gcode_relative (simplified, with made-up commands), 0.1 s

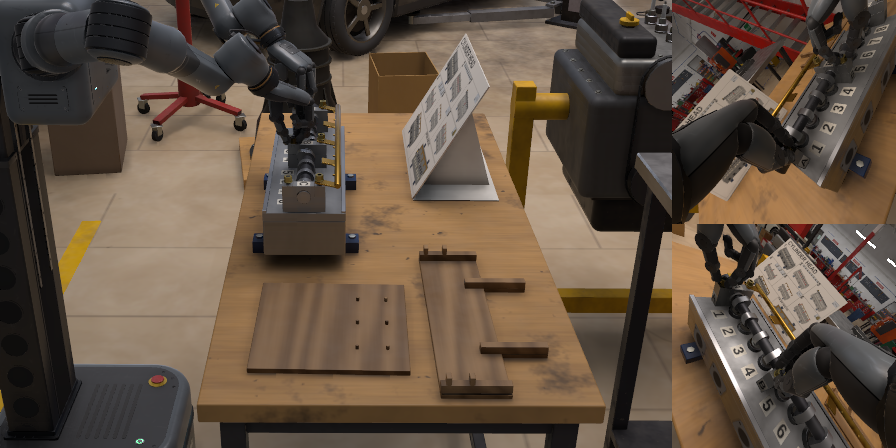R 520 -62 184, 6 3 -100, 86 50 7, 8, tips 16 33 124, 24 58 126, 6 57 125, -13 40 67. L 517 144 185, 6 -3 -100, -87 50 -7, 6, tips 17 -35 124, 24 -56 126, 6 -59 126, -13 -41 67. Base. Camera 618 -1826 865, 0 89 -45, 100 1 0

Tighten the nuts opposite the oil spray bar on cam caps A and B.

T1 G91 G1 X0.4 Y0.0 Z0.1 A0.0 B0.0 C-3.8 S0.0
T1 M100 (thumb) 1.0 12.4 -4.0
T1 M100 (index) -1.0 -6.3 -1.9
T1 M100 (middle) 0.0 -4.9 -2.8
T1 M100 (ring) 0.3 0.2 -1.5
T2 G91 G1 X-0.2 Y-0.2 Z0.3 A0.0 B0.0 C-4.2 S0.0
T2 M100 (thumb) 2.0 -11.4 -4.8
T2 M100 (index) -1.1 6.7 -2.8
T2 M100 (middle) 0.0 5.9 -3.0
T2 M100 (ring) 0.2 0.0 -3.1
